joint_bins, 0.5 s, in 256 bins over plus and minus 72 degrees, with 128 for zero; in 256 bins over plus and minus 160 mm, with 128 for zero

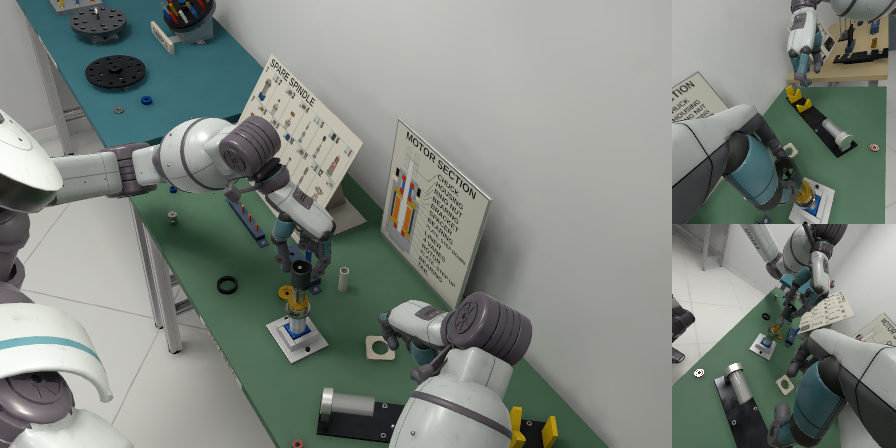R joints 75 55 -28 107 101 -92 -46, 640 -286 218, 0 1 -100, 4 100 1, 27, tips 24 25 133, 25 91 135, 9 54 93. L joints 81 31 -43 125 62 -89 29, 596 -21 221, -13 -13 -98, -72 70 0, 20, tips 22 -29 153, 23 -83 155, 9 -56 79. Torso joints 392. Base. Camera 162 -708 1143, 42 57 -70, 84 -54 7

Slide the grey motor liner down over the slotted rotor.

128 128 128 128 128 128 128 59 128 128 128 128 128 128 128 128 128 126 129 127 128 126 130 127 11 128 128 128 128 128 128 128 128 128 128 128 128 128
